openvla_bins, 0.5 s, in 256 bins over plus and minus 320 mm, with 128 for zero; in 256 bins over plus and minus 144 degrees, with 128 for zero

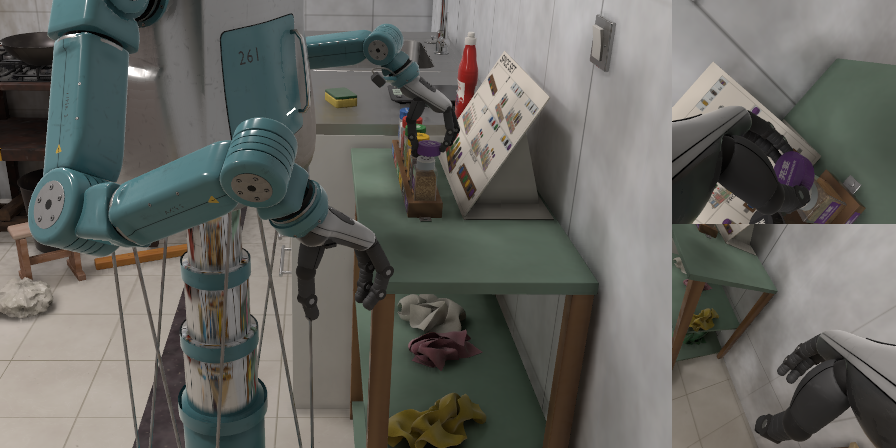R 3 90 928, -2 91 41, 86 -20 47, 54, tips 15 12 124, 21 81 126, 4 81 125. L 192 -164 1626, -1 92 40, -99 -7 13, 40, tips 15 -18 124, 22 -72 126, 4 -73 126. Base. Camera 680, 1 -91 -41

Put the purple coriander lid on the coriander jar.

128 128 128 128 128 128 143 128 128 128 128 128 128 128 128 128 127 129 134 128 123 125 66 128 128 128 128 128 128 128 128 128 128 128 128
